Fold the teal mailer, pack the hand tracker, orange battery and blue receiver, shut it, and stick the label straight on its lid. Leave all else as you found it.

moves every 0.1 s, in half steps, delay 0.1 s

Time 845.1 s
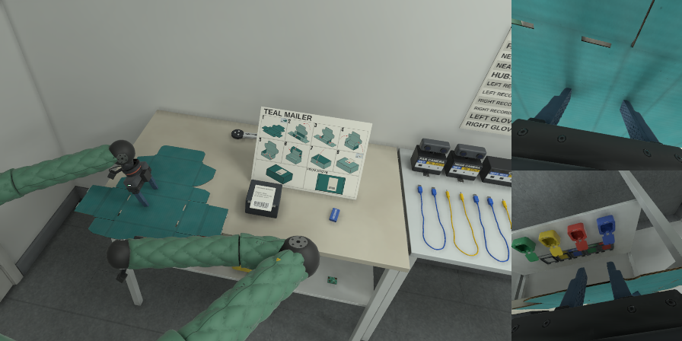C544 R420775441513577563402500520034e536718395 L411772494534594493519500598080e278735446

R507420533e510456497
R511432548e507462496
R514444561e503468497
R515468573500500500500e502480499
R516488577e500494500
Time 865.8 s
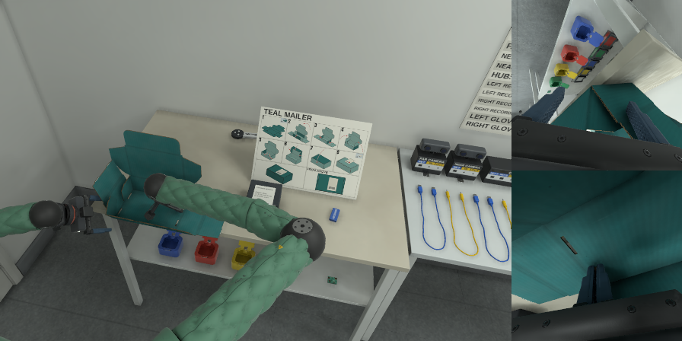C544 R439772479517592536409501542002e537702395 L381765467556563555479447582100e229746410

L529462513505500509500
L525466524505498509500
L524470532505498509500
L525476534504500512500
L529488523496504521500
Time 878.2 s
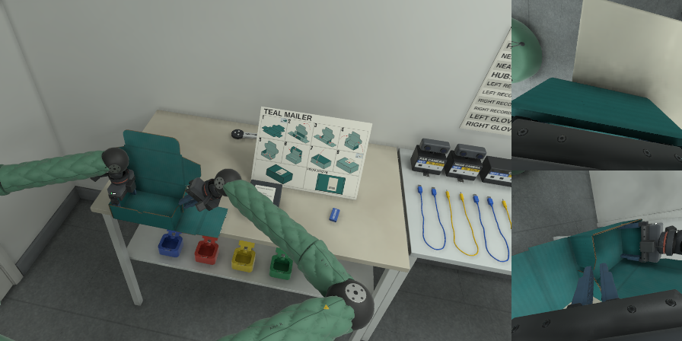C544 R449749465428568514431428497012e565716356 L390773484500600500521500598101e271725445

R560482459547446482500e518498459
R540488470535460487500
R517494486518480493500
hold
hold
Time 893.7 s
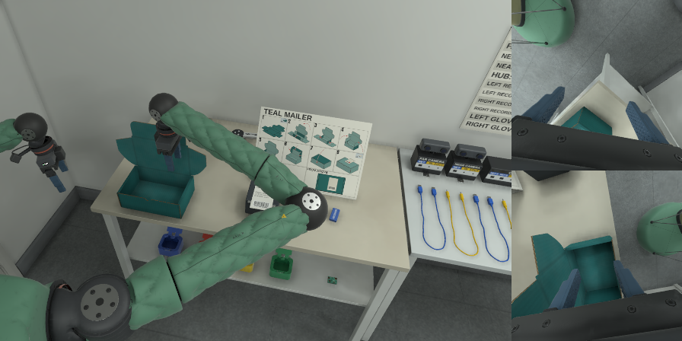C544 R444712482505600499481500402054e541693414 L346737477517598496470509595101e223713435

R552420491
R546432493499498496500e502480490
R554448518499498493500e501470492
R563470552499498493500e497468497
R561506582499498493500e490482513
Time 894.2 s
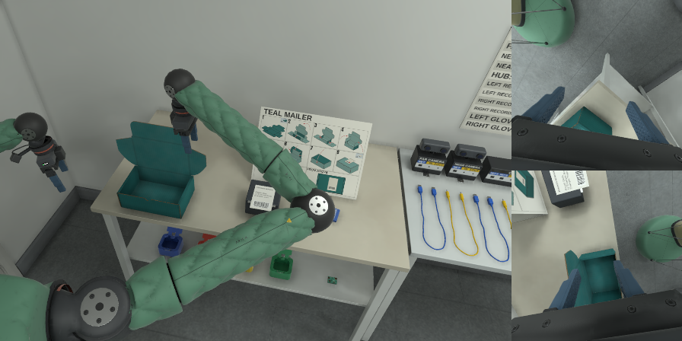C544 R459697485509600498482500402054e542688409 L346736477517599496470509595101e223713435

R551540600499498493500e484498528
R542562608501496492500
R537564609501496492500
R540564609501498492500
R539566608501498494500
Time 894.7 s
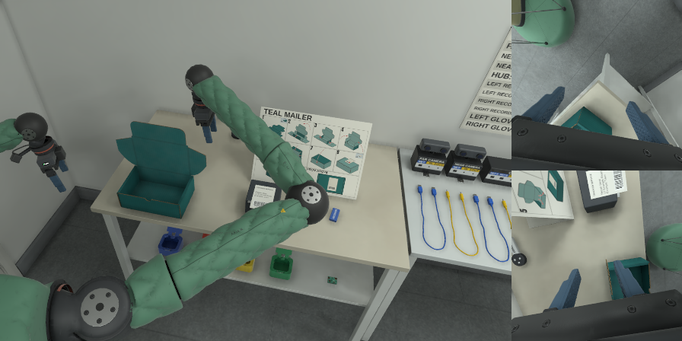C544 R471711513515599497485499401054e538688418 L346737477517599496470509595101e223713435

R540568609501498494500e463508559
R537566609502498493500e457502564
R539564611502498493500e452504568
R537564609502496493500e449510567
R539566611502496493500e443516572
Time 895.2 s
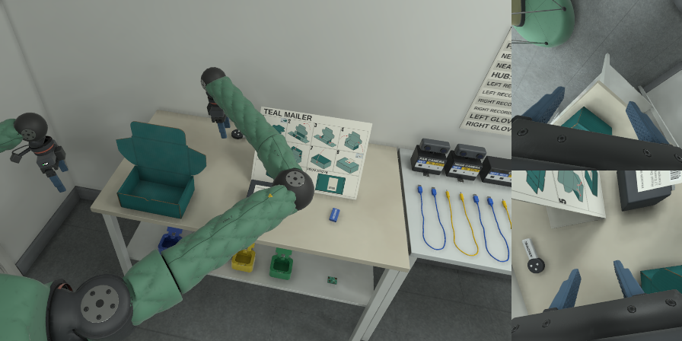C544 R481728541519598496486499401054e529689431 L346737477517599496470509595101e223713435

R539566611502498493500e434516580
R540566609502498493500e428520582
R539564608502498493500e419518584
R537566609502498493500
R539564611502496493500
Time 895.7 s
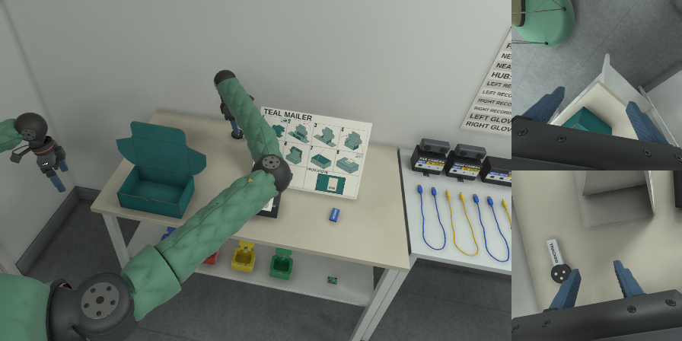C544 R492745570524597496488499401054e513693448 L346737477517599496470509595101e222713435

R535562600502496493500
R532556593502498493500
R526546577502498493500
R514528545
hold
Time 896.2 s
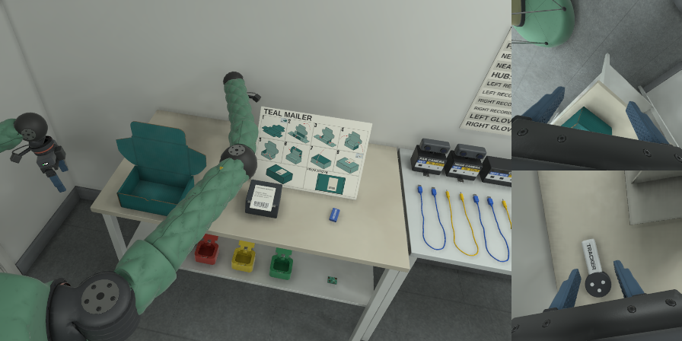C544 R500758591528596496490499401054e490700465 L346737477517599496470509595101e223713435

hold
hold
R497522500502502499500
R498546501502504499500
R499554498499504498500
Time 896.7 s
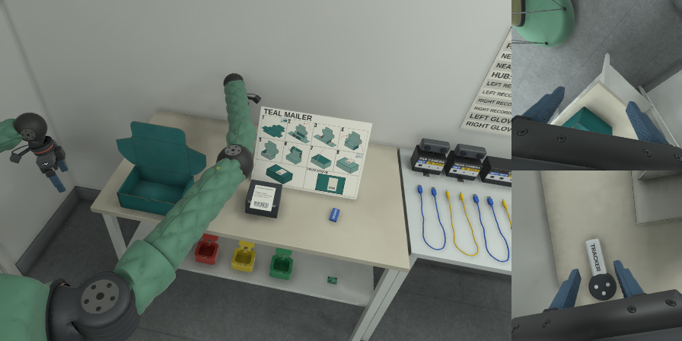C544 R500763592529596497489500401054e489703466 L346737477517599496470509595101e222713435

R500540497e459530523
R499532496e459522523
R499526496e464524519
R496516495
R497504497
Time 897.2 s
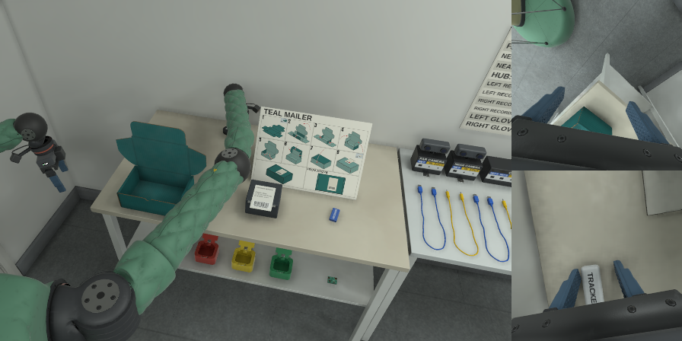C544 R500773592529596496488500401054e488706466 L346737477517599496470509595101e223713435

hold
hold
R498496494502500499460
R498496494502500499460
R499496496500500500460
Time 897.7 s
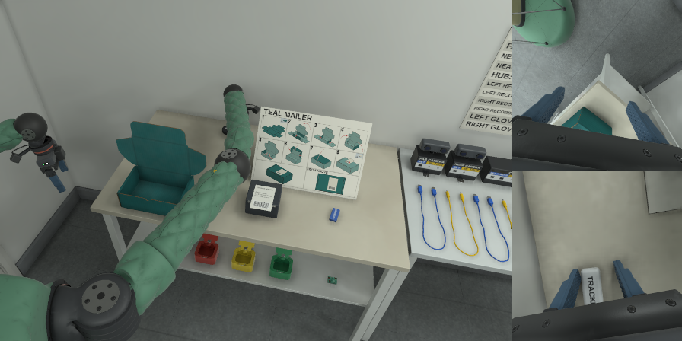C544 R500773592530595497488500401048e488706466 L346737477517599496470509595101e223713435

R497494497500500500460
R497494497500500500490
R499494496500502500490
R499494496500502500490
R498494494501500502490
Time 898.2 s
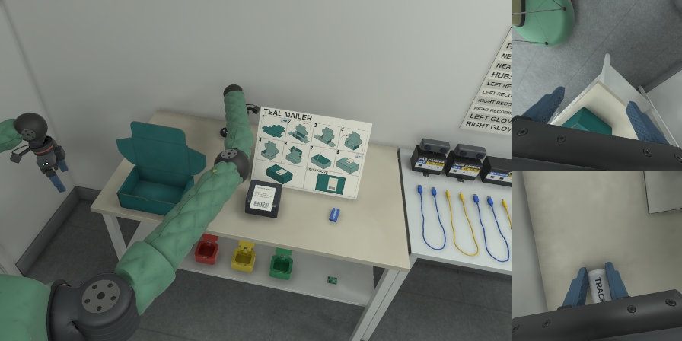C544 R500773592530595496487500401029e488706466 L346737477517599496470509595101e223713435

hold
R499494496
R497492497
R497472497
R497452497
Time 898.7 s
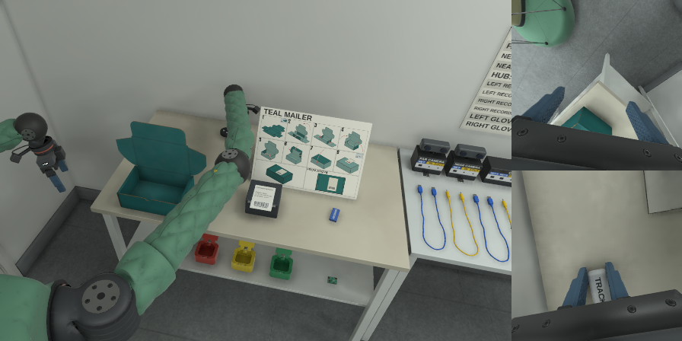C544 R500772592529596496487500401029e488705466 L346737477517599496470509595101e223713435

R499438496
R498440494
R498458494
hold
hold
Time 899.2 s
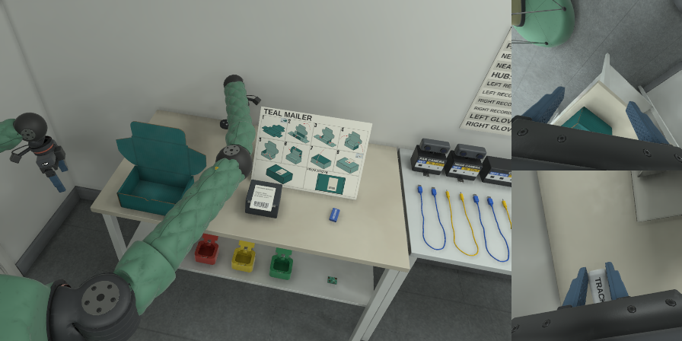C544 R500761592529596497487500401029e489701465 L346737477517599496470509595101e223713435

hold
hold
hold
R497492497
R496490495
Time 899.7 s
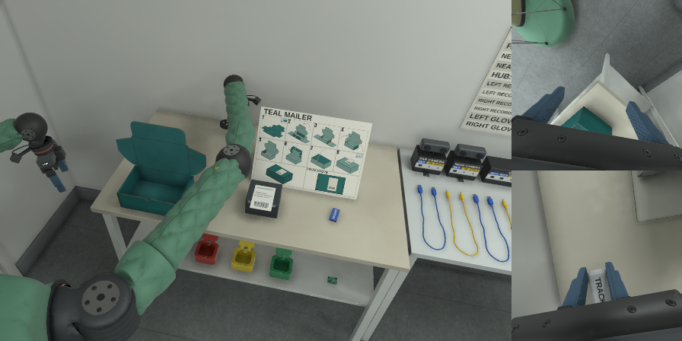C544 R500761592529596497487500401029e489701466 L346737477517599496470509595101e223713435

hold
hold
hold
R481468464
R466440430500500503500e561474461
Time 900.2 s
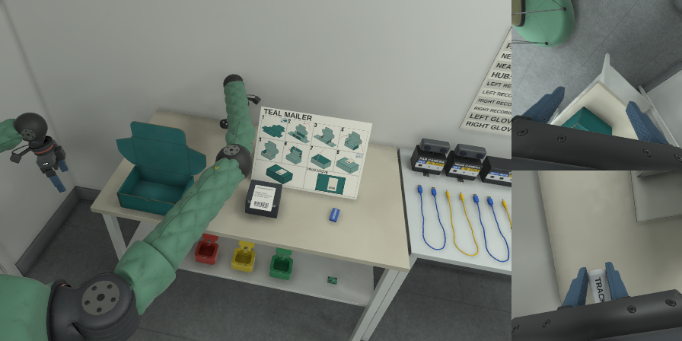C544 R499759589529596496487500401029e493700463 L346737477517598496470509595101e223713435

R458420408502502506500e576464448
R452414400501502507500e568470447
R448412398499502506500e558474450
R449414400498502507500e547474456
R448414398498502507500
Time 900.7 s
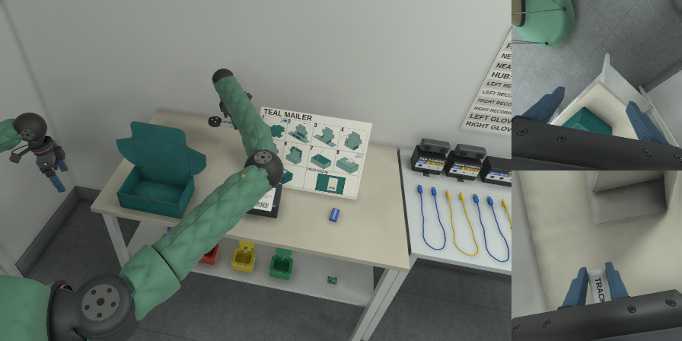C544 R487739565526597498486502401029e515690446 L346737477517598496470509595101e223713435

R449414397498502507500
R448414395499502506500
R448410395499502506500
R449412397499502506500e525482467
R448414398498502507500e520480471
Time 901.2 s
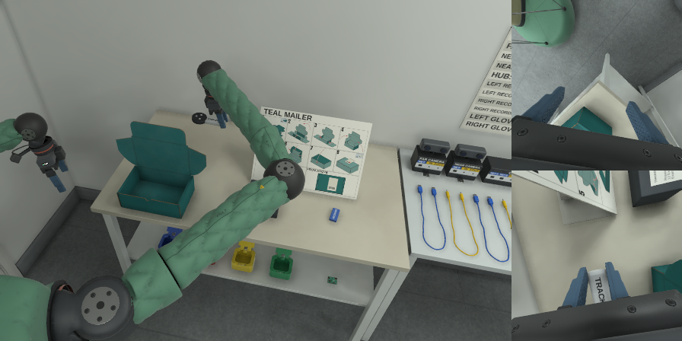C544 R475718539521598499485502401029e527685432 L346737477517599496470509595101e223713435

R449414397e517480473
R448412395499502506500
R448410395499502506500
R448412395499502506500e508476481
R444420393499502506500e507464477
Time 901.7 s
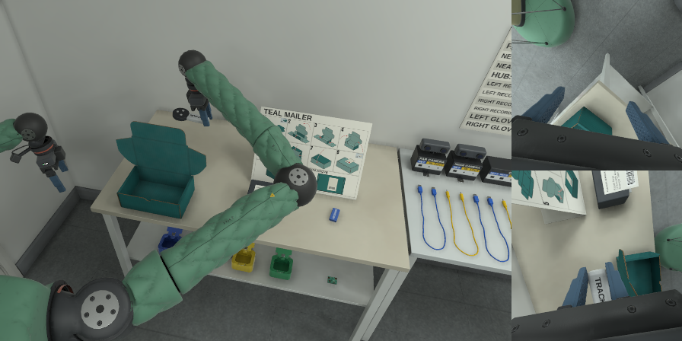C544 R462697514517598499484502401029e532680423 L346737477517599496470509595101e223713435

R441432390499502506500e507458474
R435460388499502506500e506474479
R427500392498502507500e509494485
R423546418498502507500e503510500
R421580454498502507500e491516520
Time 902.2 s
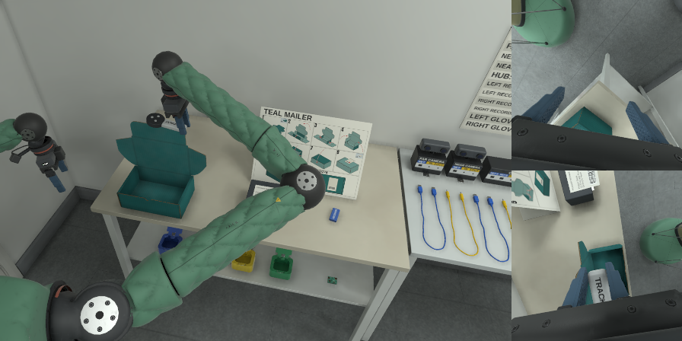C544 R446693488513599499482502402029e535676417 L346737477517599496470509595101e223713435

R423602491499502506500e482518535
R426612514499502506500e474516544
R427614524501502507500
R427614528
R429614527502500506500
